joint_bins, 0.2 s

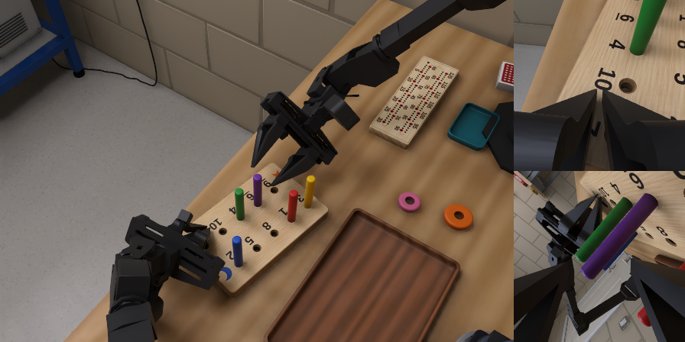R joints 30 30 109 -74 -60 -5, 408 -71 89, 2 98 -21, -71 -14 -69, 45. L joints 36 34 94 68 37 77, 446 53 30, 8 -75 -66, -100 -7 -4, 4. Camera 132 341 771, 34 -48 -81, -82 -58 -1

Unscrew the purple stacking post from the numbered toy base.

128 129 127 128 128 128 174 128 128 128 128 128 128 16
